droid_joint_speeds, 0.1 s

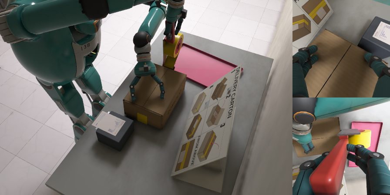R joints 124 17 -95 58 128 -82 -24, 466 118 312, -7 9 -99, 9 99 8, 16, tips 0 -15 145, 12 17 146, -12 19 146. L joints 66 37 -68 110 -140 52 -59, 456 -79 123, 40 -59 -70, -86 -51 -7, 101, tips 0 59 145, 12 -58 147, -12 -58 146. Torso joints 479. Base. Camera 765 -726 993, -28 57 -77, 90 44 0

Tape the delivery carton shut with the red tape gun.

[-0.17, 0.75, 0.16, 0.87, -0.06, 0.47, 0.06, 0.99, 0.000, 0.000, 0.000, 0.000, 0.000, 0.000, 0.000, 0.000, 0.000, 0.00, 0.00, 0.00, 0.00, 0.00, 0.00, 0.00, 0.32, 0.000, -0.010, -0.001, 0.000, 0.000, 0.000, 0.000, 0.000, 0.000, 0.000, 0.000, 0.000, 0.00]
